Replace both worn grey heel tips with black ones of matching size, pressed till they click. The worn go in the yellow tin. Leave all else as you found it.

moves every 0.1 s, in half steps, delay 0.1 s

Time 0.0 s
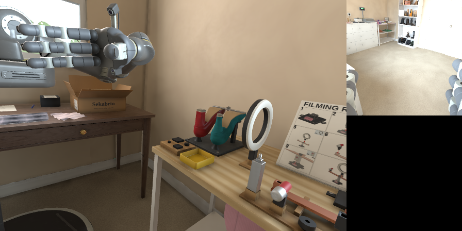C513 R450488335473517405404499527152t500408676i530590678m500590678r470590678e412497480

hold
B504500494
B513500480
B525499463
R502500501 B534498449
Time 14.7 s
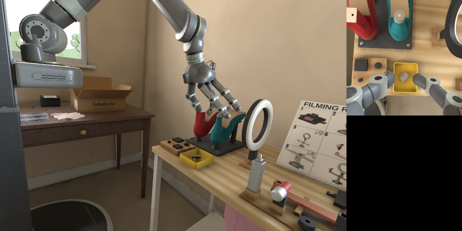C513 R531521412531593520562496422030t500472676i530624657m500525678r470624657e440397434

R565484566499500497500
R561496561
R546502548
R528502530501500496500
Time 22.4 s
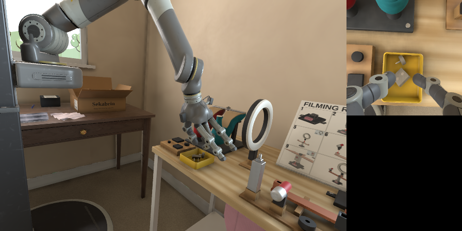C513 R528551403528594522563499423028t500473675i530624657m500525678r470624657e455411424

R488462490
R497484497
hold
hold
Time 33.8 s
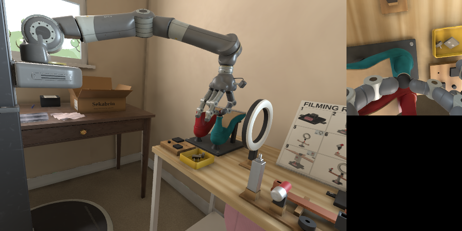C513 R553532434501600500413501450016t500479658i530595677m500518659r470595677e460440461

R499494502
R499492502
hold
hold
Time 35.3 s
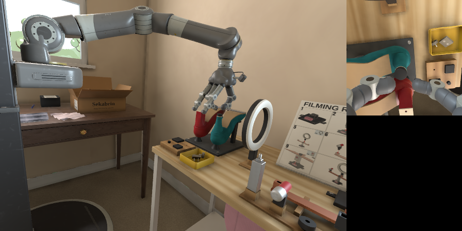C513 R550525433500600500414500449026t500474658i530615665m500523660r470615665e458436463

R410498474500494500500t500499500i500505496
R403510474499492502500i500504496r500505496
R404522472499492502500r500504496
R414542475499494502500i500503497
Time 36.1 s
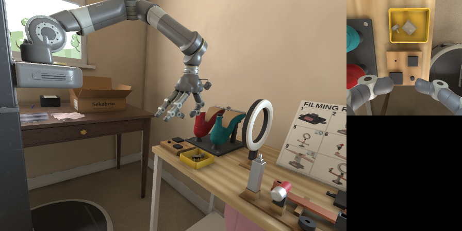C513 R514541423501600500420501439032t500471658i530625657m500526660r470624657e445422472

R481588494499494502500
R487568496e519538506
R490544497500498500500e513530506
R494522500e506512502
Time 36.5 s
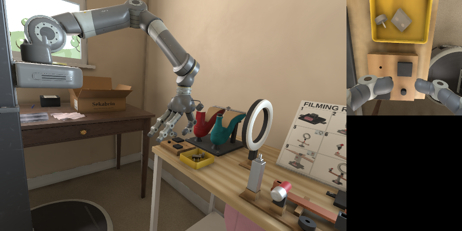C513 R510557421500600500423500437032t500471658i530625657m500526660r470624657e449428472

hold
hold
hold
hold
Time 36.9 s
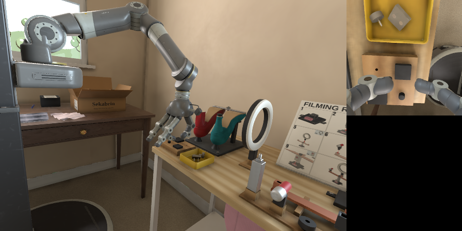C513 R509560421500600500423500436032t500471658i530625657m500526660r470624657e450430472

R502518501
R502536501
R500536500
R498528499t500504500m500496500
R500514500t500505500m500495500
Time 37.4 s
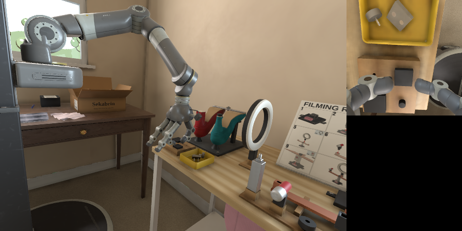C513 R509566422500600500423500436032t500471658i530625657m500526660r470624657e452435472

R500506500m500495500
R500502500t500504500m500495500
Rt500499500i500499501m500497499
R500502500t500501498i500496504m500495497r500496503
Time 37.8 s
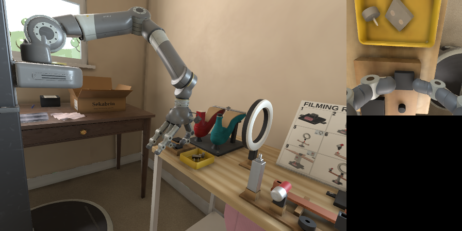C513 R509567422500600500423500436025t500475658i530625657m500523661r470624657e452435472

Ri500493506m500495497r500494505
Rt500503498m500495498
Rt500504499i500496503r500496504
Ri500495503m500495499r500495504
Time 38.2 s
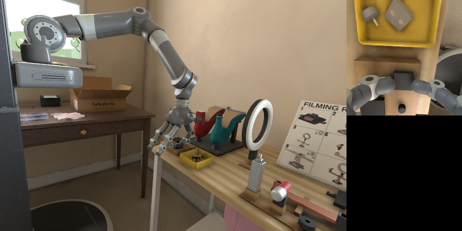C513 R509568421500600500423500436025t500474657i530618662m500521659r470619661e453435472

Rt500505498i500494504m500494498r500493505
R500500500i500492505m500493498r500494505
R500488500t500506498i500494504m500492497r500493505
R500476500i500494504m500491497r500494504
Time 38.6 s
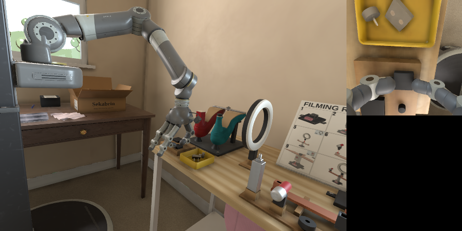C513 R509567422500600500423500436024t500474658i530612667m500522660r470614666e452435472

R500464500t500507497i500495504m500490496r500498501
R500454500i500494504m500489495r500497502
R500432500t500508496i500493504m500488494r500495503
R500412500
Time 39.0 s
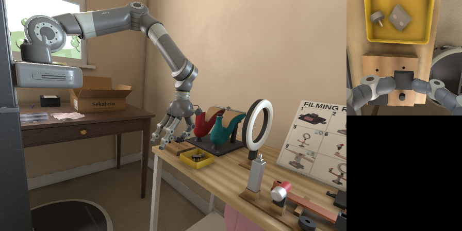C513 R509558422500600500423500436024t500474658i530605671m500522660r470608669e450430472

R501398503t500509496i500495503m500486494
R505398506500500500500i500495503r500496502
R510414514i500495502r500495502
R515434519
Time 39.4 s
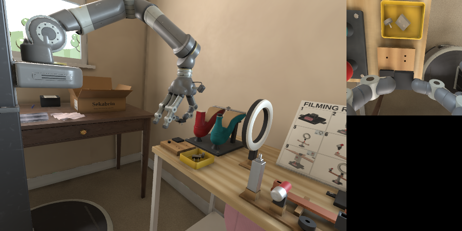C513 R510536422501600500423501436024t500474658i530599675m500522660r470603673e442417472

R517456520i500497501m500486493r500495502
R519470521r500495502
R527470534
R540468552
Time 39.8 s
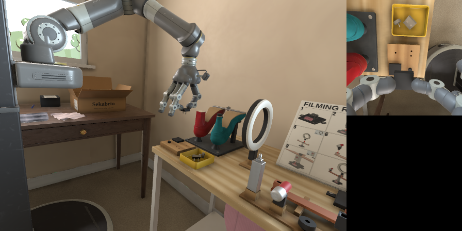C513 R514527427500600500423500436024t500474658i530595676m500521660r470596675e438414472

R554478569
R563492580
R563506580
R558512575
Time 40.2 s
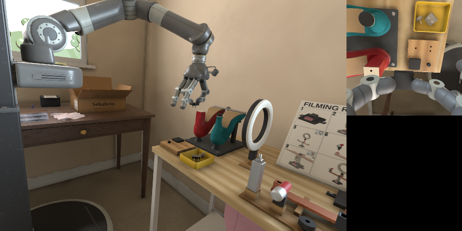C513 R526523443500600500423500436024t500474658i530595676m500521660r470595676e439418476

R545510558
R530506539
R516502517
hold
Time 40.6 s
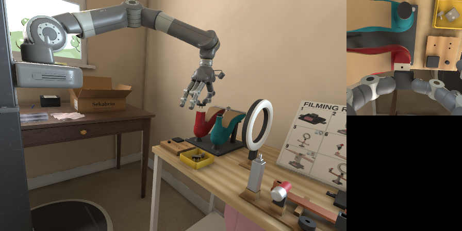C513 R535525455500600500423500436024t500474658i530595676m500521660r470595676e444427477

R500500500
hold
hold
R501508498
R503514497
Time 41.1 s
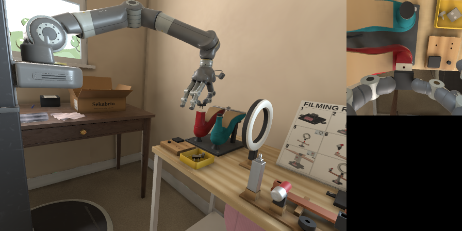C513 R535525455500600500423500436024t500474658i530595676m500521660r470595676e443426477

R503518497
R500516500
R497516501
R500514500
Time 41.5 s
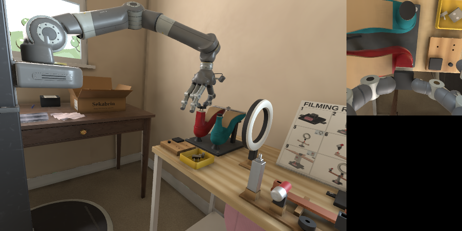C513 R536529454500600500423500436024t500474658i530595676m500522660r470595676e445428478

R500510500
hold
hold
hold
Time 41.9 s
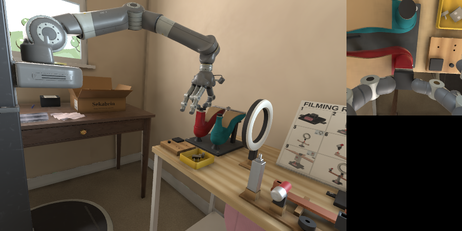C513 R536530454500600500423501436024t500474658i530595676m500521660r470595676e445429478

R500510500t500514493m500480490r500501500
R500516500t500515492m500478488
R500522500r500500501
R500526500m500477488e504518508
R500528500
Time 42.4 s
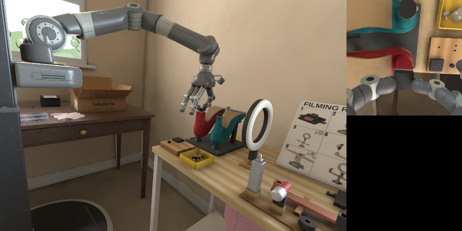C513 R536531454501600500423501436024t500474658i530595676m500522660r470596676e445430478

R500526500
R500528500i500499500m500476488r500500499
R500526500
R500518500
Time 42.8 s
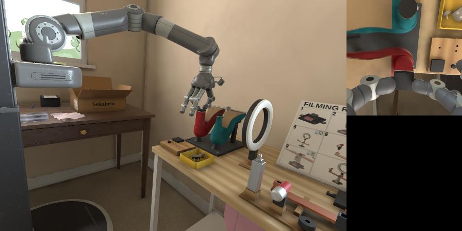C513 R536532454501600501423501436025t500474657i530595676m500522659r470595677e445431478

R500508500
R500500500
R500494500
R500494500
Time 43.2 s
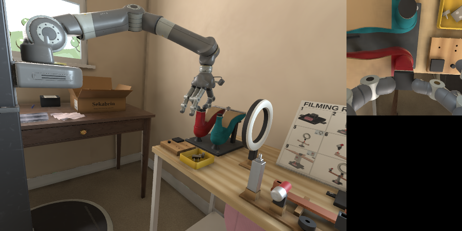C513 R536531454500600500423501436024t500474658i530594676m500521660r470595676e445430478

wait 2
R500498500t500508496m500488494
Rt500500499m500499500
R500500500t500498500m500501500
Rt500497500m500503500
Rt500495500m500505500
R500498500t500498500i500507497m500503500r500507497
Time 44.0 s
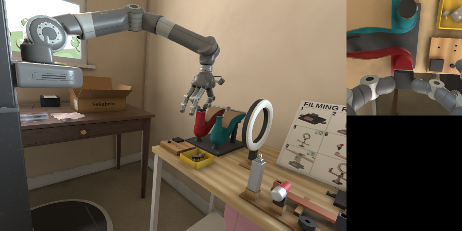C513 R536531454500600500423500436025t500473658i530594676m500522661r470595676e445430478

R500480500t500492500i500519490m500510500r500516492
R497458497t500489505i500518490m500517510r500517491
R481440486504500495500t500482515i500516490m500523517r500516490
R465434472507500490500t500482516i500514490m500518515r500513490
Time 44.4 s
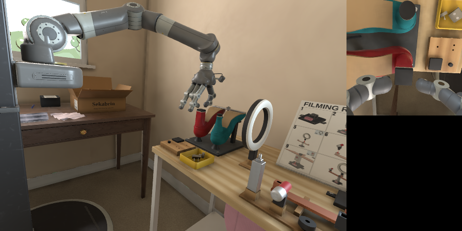C513 R535526454500600500423501436042t500467659i530608669m500532663r470608670e444428478

R447438456514500483500t500487512i500511492m500511508r500511491
R435448446519500479500i500508493r500508493
R429456440519500479500i500504496m500501501
R430460442517500480500r500503498
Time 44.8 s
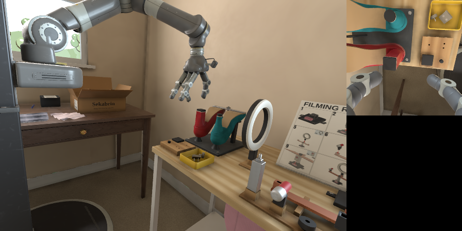C513 R523512444516598512425520437080t500448677i530622659m500551678r470623659e427402470

R445470455514500483500t500500499
R461480469510500488500e465460464
R482490484
hold
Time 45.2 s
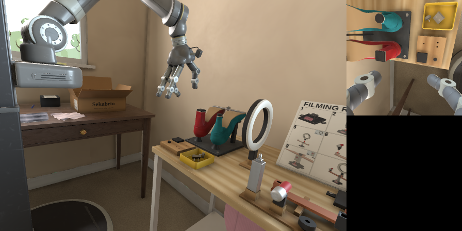C513 R512506435527594522428535440080t500448676i530624657m500551678r470625657e419392462

R500500500
hold
hold
hold
